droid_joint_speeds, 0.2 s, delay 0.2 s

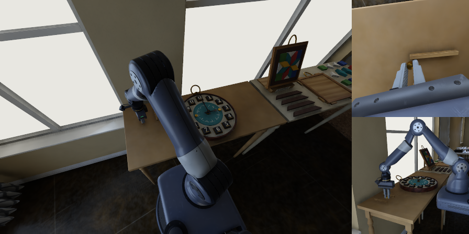R joints -22 52 80 0 48 101, 522 189 48, 0 1 -100, 98 18 0, 15. Torso joints 516. Base. Camera 10 131 734, 56 -18 -81, -30 -95 0

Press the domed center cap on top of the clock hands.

[0.53, -0.24, 0.37, 0.00, -0.13, -0.53, 1.00, 0.000, 0.000, 0.000, 0.00]
